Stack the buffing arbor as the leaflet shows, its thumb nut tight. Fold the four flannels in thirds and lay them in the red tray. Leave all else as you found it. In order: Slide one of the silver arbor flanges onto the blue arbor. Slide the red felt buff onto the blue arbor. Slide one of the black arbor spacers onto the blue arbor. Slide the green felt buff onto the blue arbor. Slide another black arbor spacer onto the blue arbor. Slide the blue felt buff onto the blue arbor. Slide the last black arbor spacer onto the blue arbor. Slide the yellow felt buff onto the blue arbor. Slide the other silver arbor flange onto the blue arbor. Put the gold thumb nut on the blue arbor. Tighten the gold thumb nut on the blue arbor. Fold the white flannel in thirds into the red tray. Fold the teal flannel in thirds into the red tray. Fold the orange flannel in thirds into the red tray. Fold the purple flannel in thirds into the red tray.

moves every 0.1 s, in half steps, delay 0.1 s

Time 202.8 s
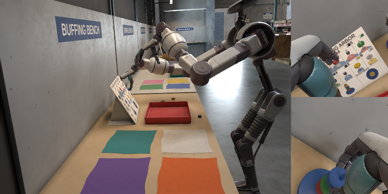C514 R454617794496600501401496510046t522524653i529590655m506590654e592586813 L504556713500600500599500490119t522514652i530370654m506370654e580567631

R500508500
hold
hold
Rt501511498i500493498m500497499
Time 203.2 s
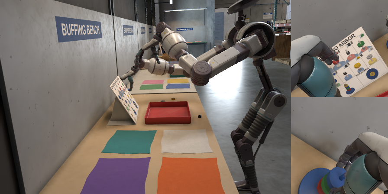C514 R454618794496600501401496510046t522524653i529590655m506590654e593587813 L505556713500600500599500490119t522514652i530370654m506370654e580567631

Rt500504500i500498500m500499500
Rt500499500i500501500m500501500
hold
Rt500499500m500501500
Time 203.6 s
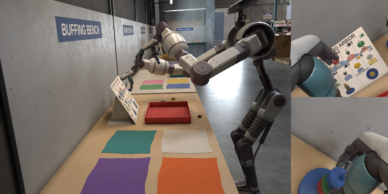C514 R454618794496600501401496510050t521522654i529592655m506592655e593587813 L505556713500600500599500490119t522514652i530370654m506370654e580568631

Ri500501500
Rt500498500i500503500m500503500
Rt500494500i500508500m500507500
Rt500491500i500510500m500510500
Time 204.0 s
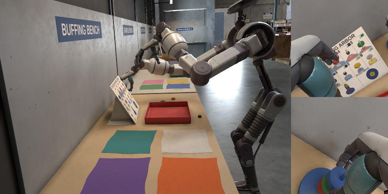C514 R454619794496600501401496510054t521520654i529594655m506594655e593587813 L504556713500600500599500490119t522514652i530370654m506370654e580568631

Rt500494500i500507500m500507500
hold
hold
R500492500i501500500
R500458500
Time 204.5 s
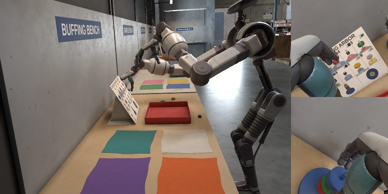C514 R454619794496600501401496510069t521513654i529603655m506602655e593587813 L504556713500600500599500490119t522514652i530370654m506370654e580567631

R500420500
R500396500
R502404500t500501500
R500438500
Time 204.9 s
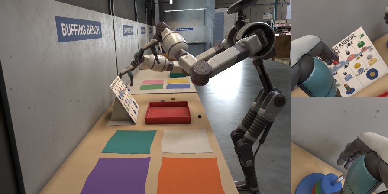C514 R454605794496600501401496510069t521513654i530602655m506603655e590583814 L504556713500600500599500490119t522514652i530370654m506370654e580567631

R498478500
hold
hold
Re501496508
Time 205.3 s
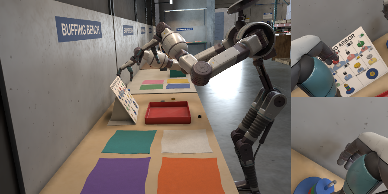C514 R454597794496600501401496510069t521514654i530602655m506603655e589579814 L504556713500600500599500490119t522514652i530370654m506370654e580568631

Re500488522
Re501478536
Re501474540
Re501472540
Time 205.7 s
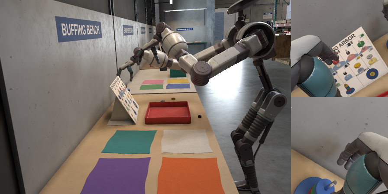C514 R454597794496600501401496510069t521514654i530602655m506603655e589577818 L504556713500600500599500490119t522514652i530370654m506370654e580568631

Re501472536
hold
hold
hold
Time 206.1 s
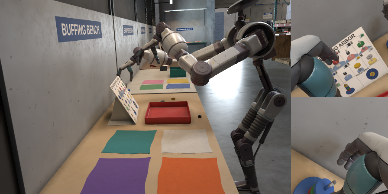C514 R454597794496600501401496510069t521514654i530602655m506603655e588572824 L504556713500600500599500490119t522514652i530370654m506370654e580567631

hold
hold
hold
R516500497
R535498491e518518526
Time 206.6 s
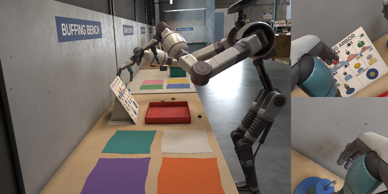C514 R454597794496600501401496510069t521514654i530602655m506603655e589573825 L504556713500600500599500490119t522514652i530370654m506370654e580567631

R557498487e529530539
R572496480t500501500i500499500m500498500e537536541
R590496476t500505500i500495500m500495500
R601496470498498498500t500508500i500492500m500491500
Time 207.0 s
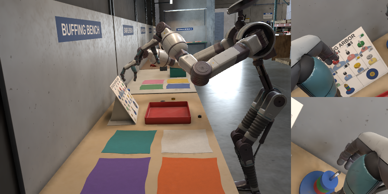C514 R464597791496600501401496510068t521514654i530602655m506602655e594578831 L504556713500600500599500490119t522514652i530370654m506370654e580568631

R605498467498490498500t500510500i500490500m500490500
R606500463500480498500t500509500i500495500m500495500
R606500461500474496500t500503500i500495500m500495500e547526542
R604504457500472496500t500503500e543522540
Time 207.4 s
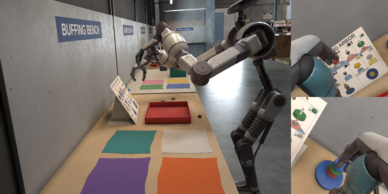C514 R488596784495600501400495501047t522525654i530592655m506592655e607589842 L504556713500600500599500490119t522514652i530370654m506370654e580567631

R602506454498472496500t500502499i500496499
R601510450498472496500t500501500i500499500
R597506448498472496500
R597508448500472496500
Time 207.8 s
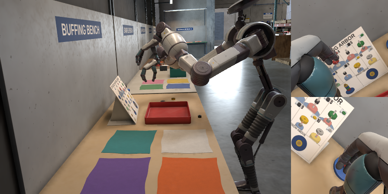C514 R509597774496600500402496481042t522526653i530589655m506589655e616594849 L504556713500600500599500490119t522514652i530370654m506370654e580567631

R599508446500472496500
R599508446500472498500
R599508448498472498500e529512516
R597510448498472496500
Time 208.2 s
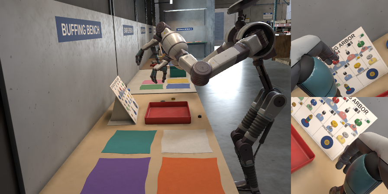C514 R529599763496600500407496463043t522526654i530590655m506589655e623597852 L504556713500600500599500490119t522514652i530370654m506370654e580568631

R597510446500472496500
R595510442500472498500
R592510436500472498500
R586512429498472498500
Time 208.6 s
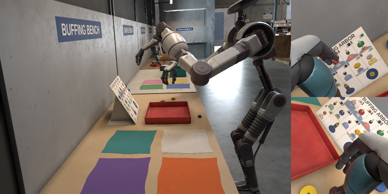C514 R549601752497600500416497445043t522526654i530590655m506589655e627601852 L504556713500600500599500490119t522514652i530370654m506370654e580568631

R575514420498472498500
R566518413500472498500
R554520404500472496500
R546520402500472498500
